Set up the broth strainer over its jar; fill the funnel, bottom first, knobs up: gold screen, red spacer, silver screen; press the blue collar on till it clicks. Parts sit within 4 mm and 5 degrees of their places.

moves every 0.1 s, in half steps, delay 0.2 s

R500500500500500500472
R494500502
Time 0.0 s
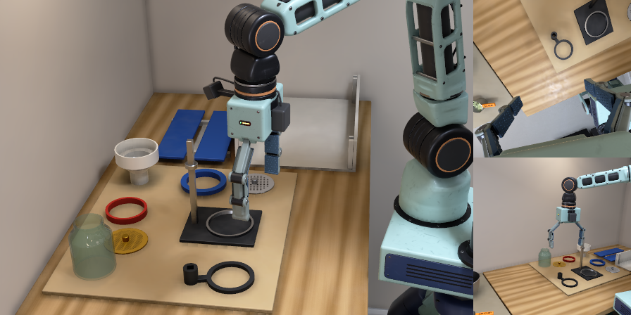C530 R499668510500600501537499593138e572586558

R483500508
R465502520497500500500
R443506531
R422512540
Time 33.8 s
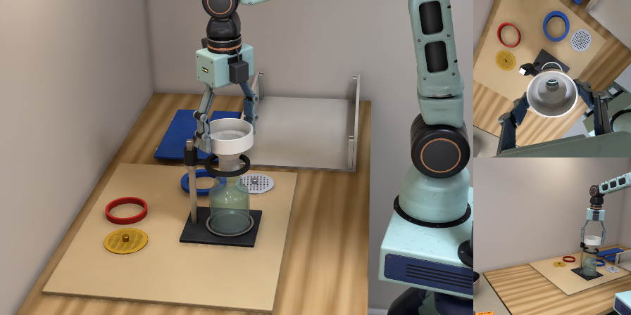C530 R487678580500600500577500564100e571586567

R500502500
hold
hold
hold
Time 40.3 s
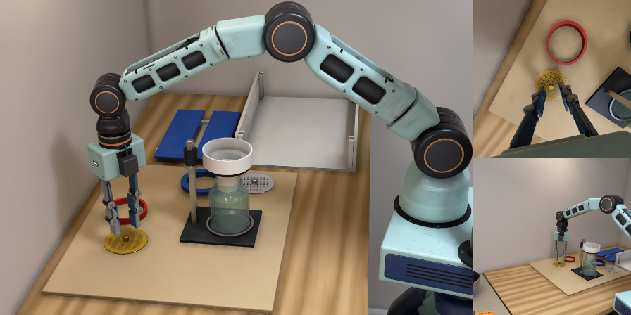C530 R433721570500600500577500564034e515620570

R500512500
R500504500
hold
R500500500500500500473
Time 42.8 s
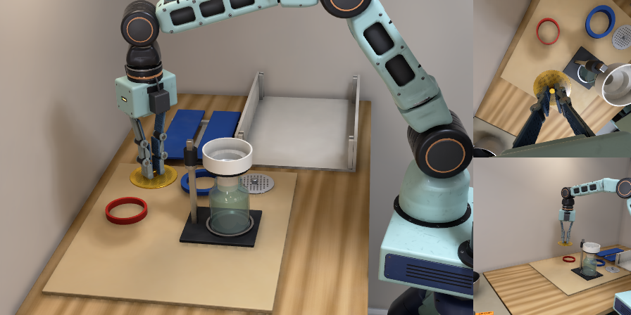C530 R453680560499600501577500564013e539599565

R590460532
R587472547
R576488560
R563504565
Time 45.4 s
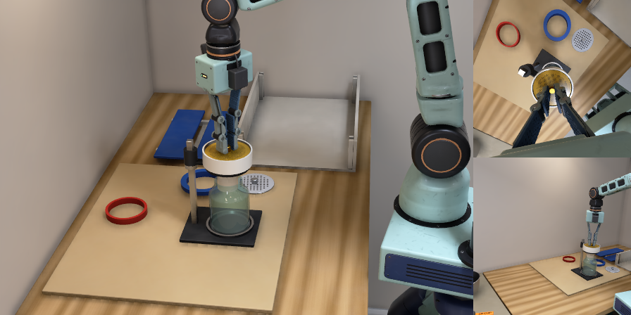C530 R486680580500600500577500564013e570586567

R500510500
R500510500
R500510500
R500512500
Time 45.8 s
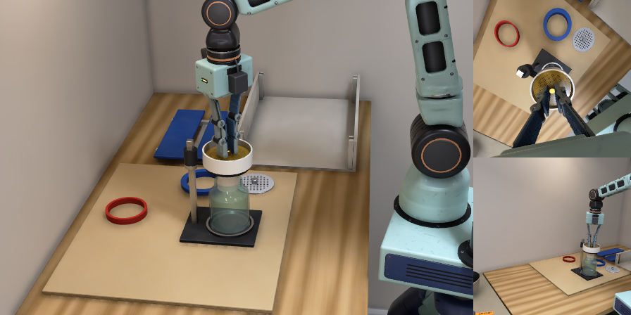C530 R486682580500600500577500564013e570586568

R500510500
R500508500
R500508500
R500500500500500500500
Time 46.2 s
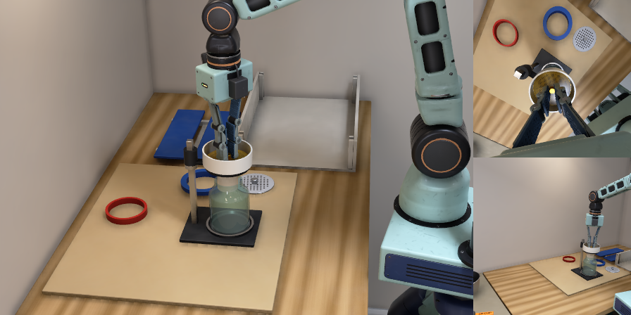C530 R486685580500600500577500564013e569586568

hold
hold
hold
hold
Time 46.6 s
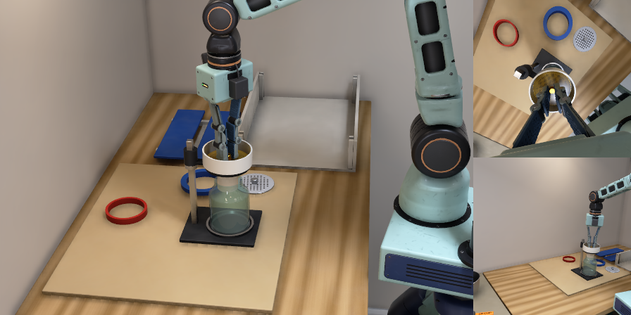C530 R486685580500600500577500564013e569586568

hold
R500500500500500500515
hold
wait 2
R500498500
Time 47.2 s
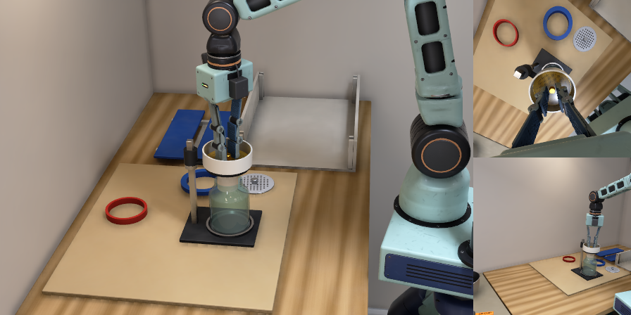C530 R486685580500600500577500564025e569586568

R500488500
R498474501
R498456504
R491446512500500500506
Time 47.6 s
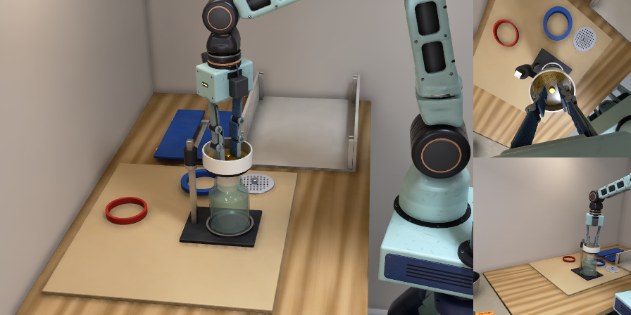C530 R486684580500600500577500564028e570586568

R472446532
R448456550
R425476557
R416496555
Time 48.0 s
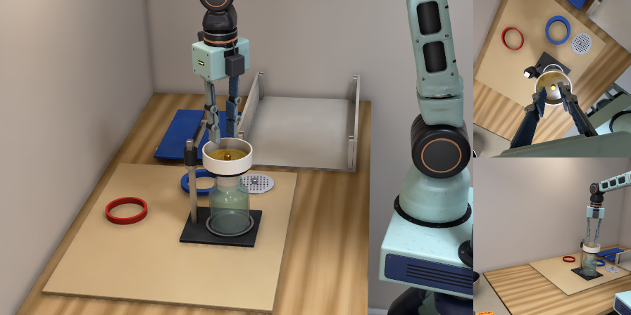C530 R483673583499600500577500564034e569586568

R410516547
R408530538
R410544527
R412556517
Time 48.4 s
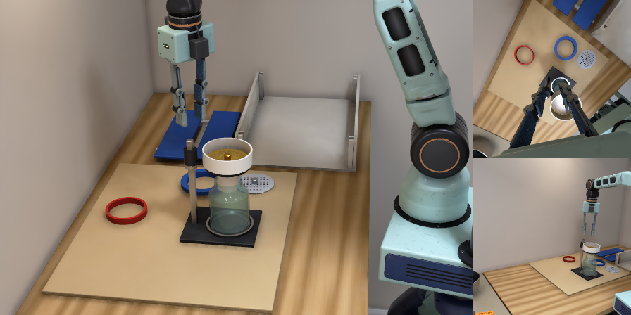C530 R465671594500600500577500564034e551593574

R416566509
R425576505
R434584500
R443588498
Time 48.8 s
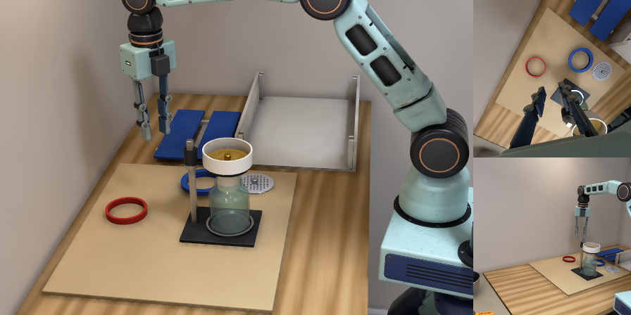C530 R446682599501600500577500564034e531605578

R453590498501500502500
R463586498
R476574498
R486558501
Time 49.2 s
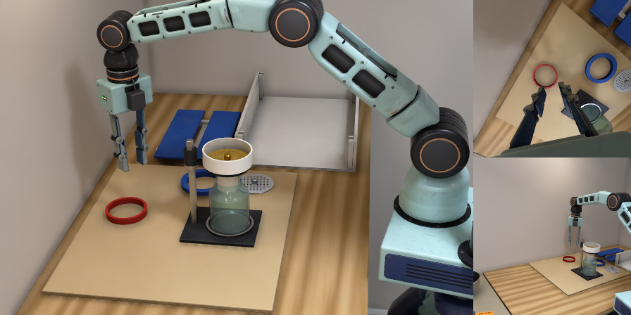C530 R434701599501600500577499564034e519618580

R493538500
R497522500
R498510501
hold
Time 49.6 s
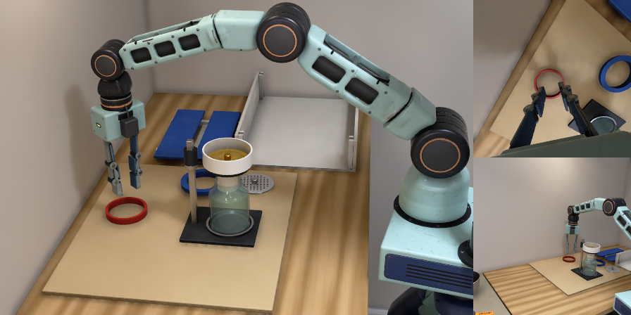C530 R430714599501600500577500564034e514624580

hold
hold
R500506497
R499516496
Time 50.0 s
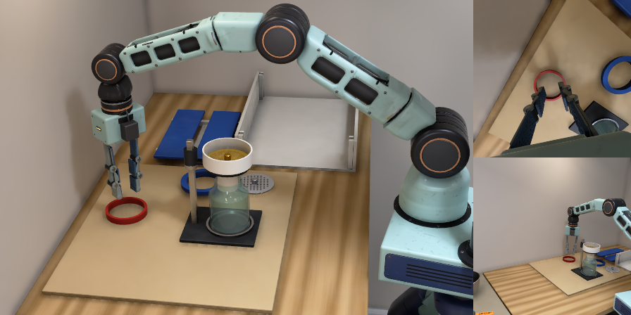C530 R430715599500600500577500564034e514624580

R495530491
R494538489
R497538492
R500530497
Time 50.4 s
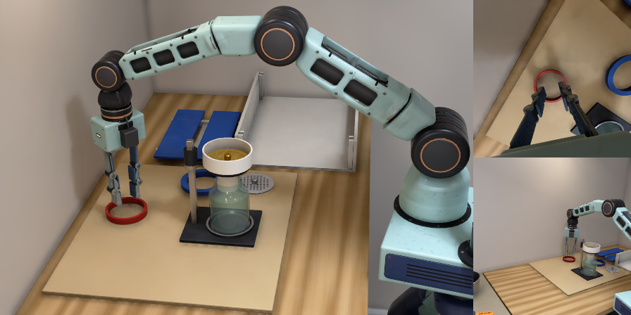C530 R430720597500600500577500564034e513625580

R500520500
R500512500500500500526
R500506500
hold
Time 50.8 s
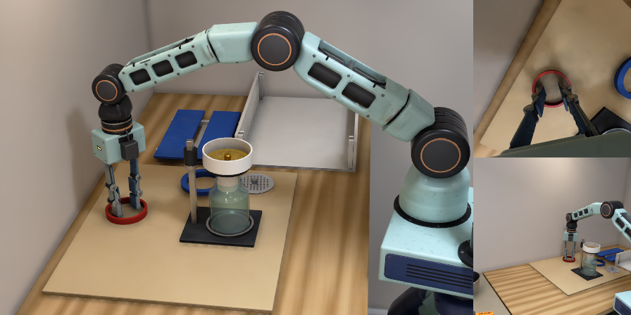C530 R430726597500600500577500564034e512627580

hold
hold
hold
hold
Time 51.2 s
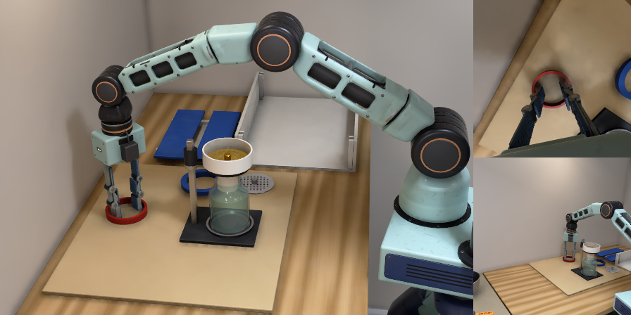C530 R430726597500600500577500564045e511628580

hold
hold
hold
R500490500
R500478500
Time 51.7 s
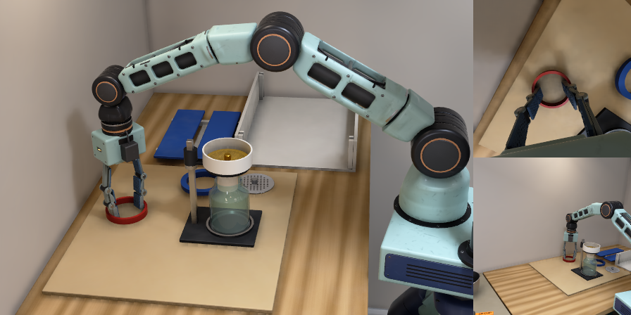C530 R430726597500600500577500564058e511628580

R501456502
R503436500
R508416501
R514406502
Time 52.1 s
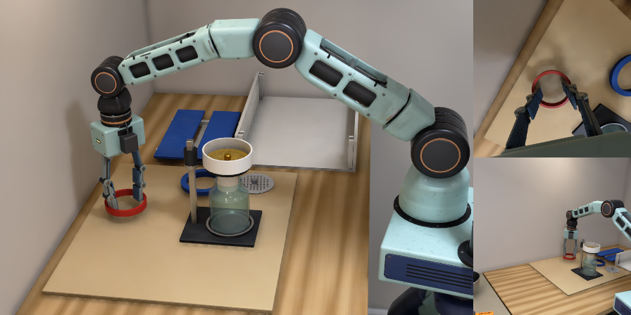C530 R430719597500600500577500564058e513626580

R522402503500500500500
R529404505
R536406505
R545410503
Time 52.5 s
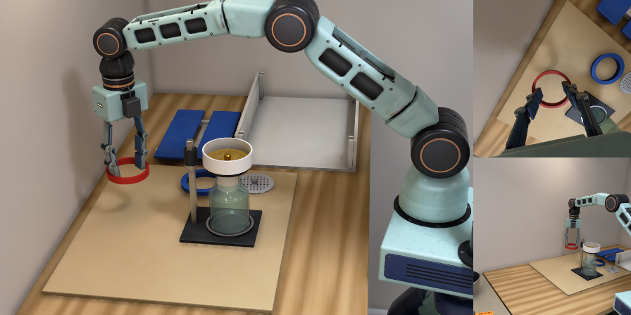C530 R433699597500600500577500564058e518618579

R556416500
R564422498
R571430494
R579440487
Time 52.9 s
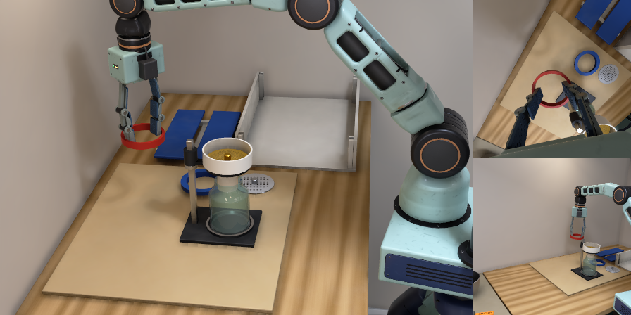C530 R444679598499600500577500563058e528607578

R585454480
R589466472
R590482463
R587496456499500498500
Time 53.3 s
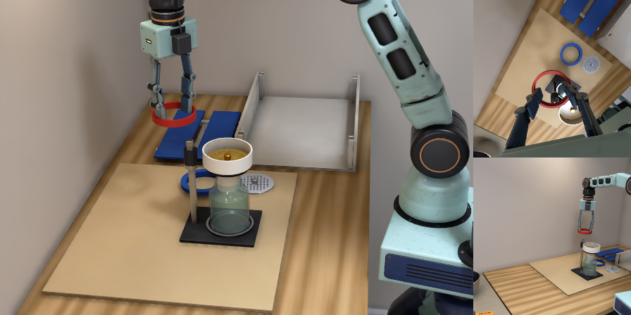C530 R462667595499600500577500564058e546595574

R577512453
R565524453
R548532461
R531534471
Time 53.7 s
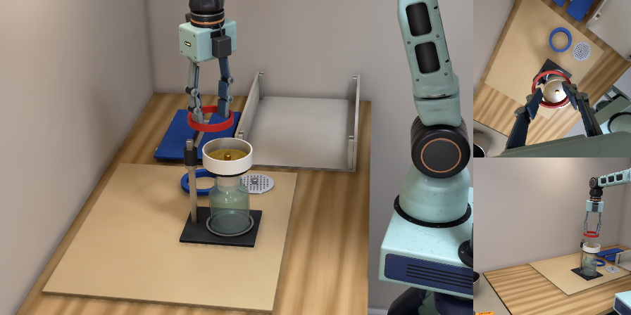C530 R480668586499600500577501564058e565587569

R513530485
R505522494
hold
hold
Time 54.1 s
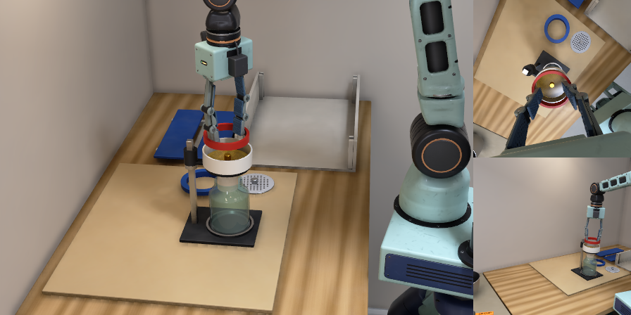C530 R486674580500600500577500564058e572586567

R500500500
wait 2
R500504500
R499508498
R500512497
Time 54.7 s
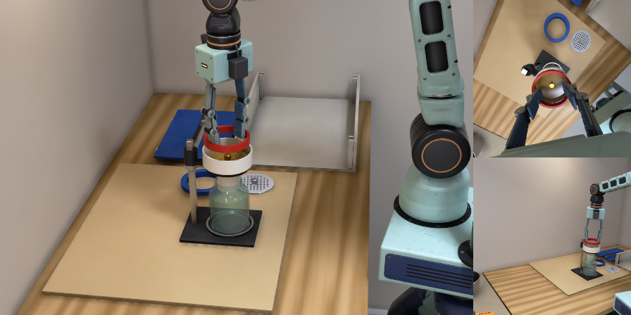C530 R486675580500600500577500564058e572586567

R500512497
R500510500
R500510500
R500510500
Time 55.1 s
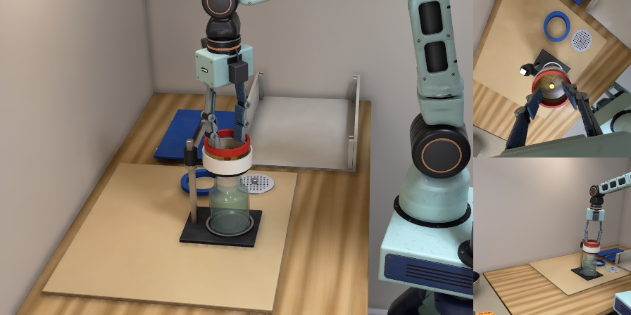C530 R486677580500600500577500564058e571586567

R500510500
R500512500
R500512500
R500510500
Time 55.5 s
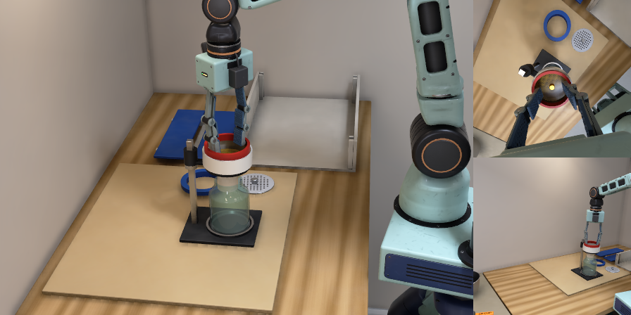C530 R486680580500600500577500564058e571586567

R500510500
R500510500
R500510500
R500512500
